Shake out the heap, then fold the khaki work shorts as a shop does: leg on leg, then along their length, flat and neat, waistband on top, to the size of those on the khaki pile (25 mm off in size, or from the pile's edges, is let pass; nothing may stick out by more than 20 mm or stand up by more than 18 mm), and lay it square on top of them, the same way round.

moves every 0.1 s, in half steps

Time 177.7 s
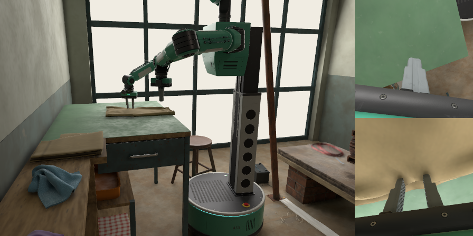C514 R412603731501599514401500512030e478512780 L478568614500600500595500468000e510491530

hold
R502488502500500500500
R502470502
R502458502
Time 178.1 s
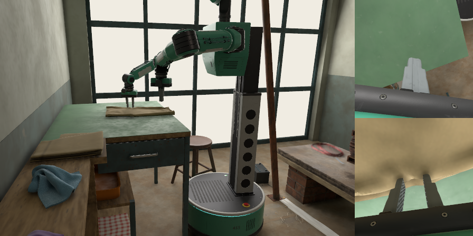C514 R412599732501599514401500511030e478511781 L478568614500600500595500468000e510491530

R502456500
R502468500
hold
hold
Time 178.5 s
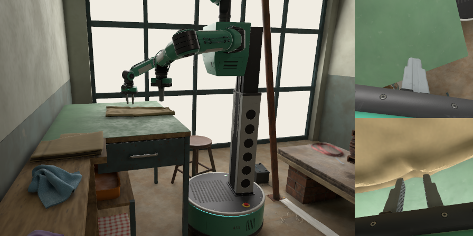C514 R412595732501599514401499511030e478509783 L478568614500600500595500468000e510491530

R502498498
hold
R500498494
R497498488500498500500 B499500497
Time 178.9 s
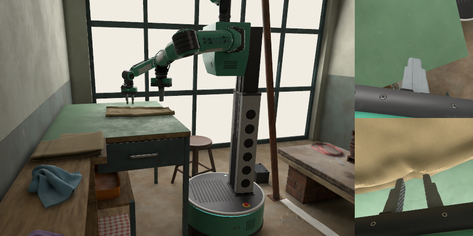C514 R412595731501599514401500511030e478509782 L478568614500600500595500468000e510491530

R491498479500496500500 B498500493
R488498473500496500500 B498499489
R484496465500494500500e478500462 B498499487
R481498459500494500500e475498456 B497499484
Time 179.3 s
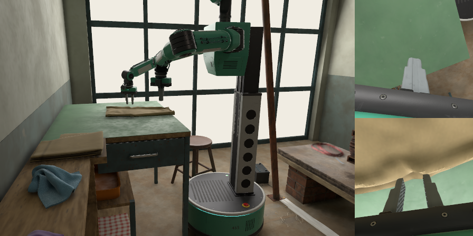C514 R412594731501599514401500511030e479509780 L477568618500600500594500465000e506491532

R479498453500492502500 B496500482
R479498447500492502500 B495499480
R476496442500492500500 B495499478
R474498442500490500500 B495499477
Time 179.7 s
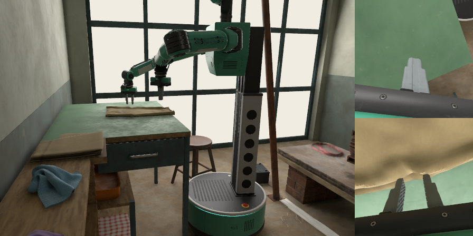C514 R412594731502599514401500511030e482510777 L476568625500600500591500460000e500491538

R472498442500490500500 B495499477
R472498440500490502500 B495499477
R474496440500492502500 B496499478
R476498444500492502500 B496499478
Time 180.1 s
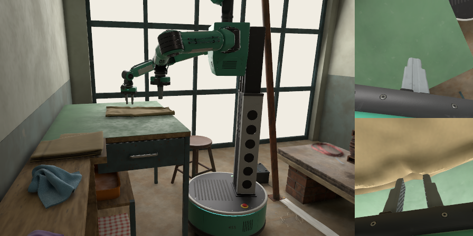C514 R412594730501599514401500511030e486512773 L475568633500600500589500454000e494491544

R477498448500492500500 B496499480
R481498455500492500500 B496500482
R483496459500494502500e481498451 B497500484
R486496467502494502500 B497499487
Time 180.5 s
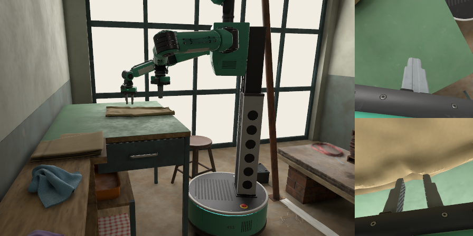C514 R412595730501599514401499511030e489512768 L475568639500600500586500449000e488491550

R488496475 B498499490
R495498484500498500500 B498500493
R499498492 B499500496
hold
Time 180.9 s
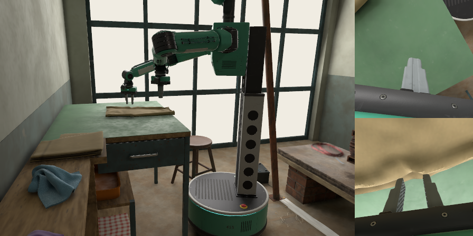C514 R412594731501599514401500511030e490512766 L475568642500600500585500447000e487491553

R502498498
hold
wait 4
R502496500e498506496 Le500506500
Re498510498 L502496500e500508500
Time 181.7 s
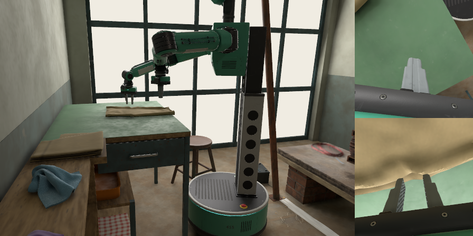C514 R412594730501599514401499511030e490512766 L475568642500600500585500447000e487491552

Re498514500 Le500510500
Re498514500 Le500512500
Re498516502 Le500516500
Re496516504 Le500516500
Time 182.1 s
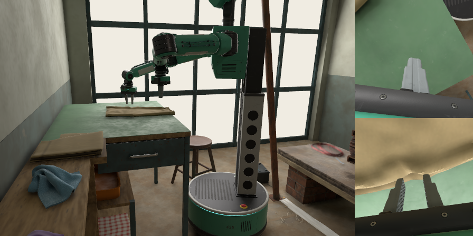C514 R412594730501599514401499511030e490515768 L475568641500600500585500447000e487493552

Re496520504 Le500518498
Re498522504 Le500520498
Re498522504 Le500522498
Re496522502 Le500522500
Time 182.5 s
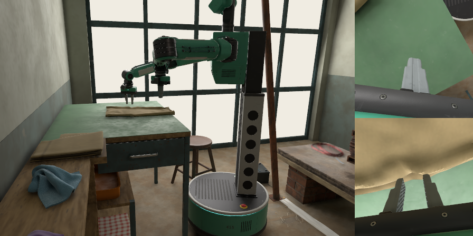C514 R412594730501599514401499511030e490519771 L475568642500600500585500448000e487497551

Re496524502 Le500522500
Re498524502 Le500522500
Re498522500 Le502522500
Re496520498 Le500518500
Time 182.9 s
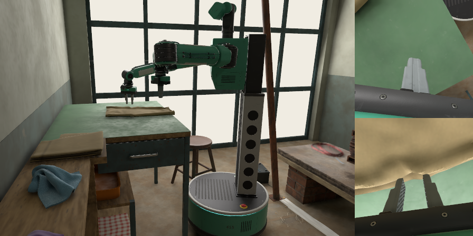C514 R412594731501599514401499511030e490523772 L475568642500600500585500448000e488502550

Re496520498 Le500518500
Re496520498 Le500518500
R502498500e496518498 Le500518502
Re496518498 L502500500e500518502
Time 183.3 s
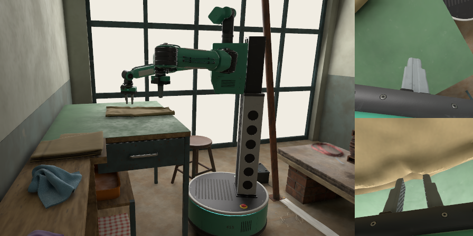C514 R412594730501599514401499511030e489527774 L475568642500600500585500448000e488505550

R502500500e496520498 Le502520502
Re496522498 Le502522500
Re496524498 Le502524502
Re498524498 L502498500e502522502
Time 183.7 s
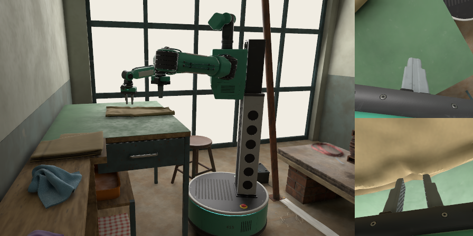C514 R412594730501599514401499511030e489531775 L475568642500600500585500448000e489509550

Re498520496 Le502518502
Re496516496 Le500516502
R502500500 L502500500
Re496510494 Le498510502
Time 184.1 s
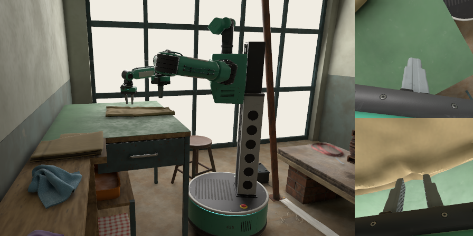C514 R412594730501599514401499511030e489534775 L475568642500600500585500448000e489512550

Re496508494 Le498508502
hold
hold
hold
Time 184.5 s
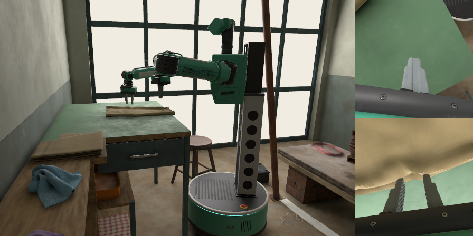C514 R412594730501599514401499511030e489534775 L475568642500600500585500448000e489513550

R510494499494494504520 L504500506502486504540
R518490497487486507500 L503502512505470508540
R532482500485482511500 L507504520507464509540
R546474499485480511500 L508504527507464509525
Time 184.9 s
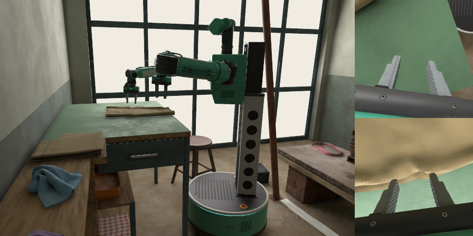C514 R416592730494600506400494501050e493535783 L476569644495600504594506466050e489513550

R558468498485480509500 L512506535507464509500
R568466496485482509500 L511508539507464511500
R574464497485482509500e548494569 L513510541507464509500e478498533
R580464497485482509500 L515510545509464509500e477494539
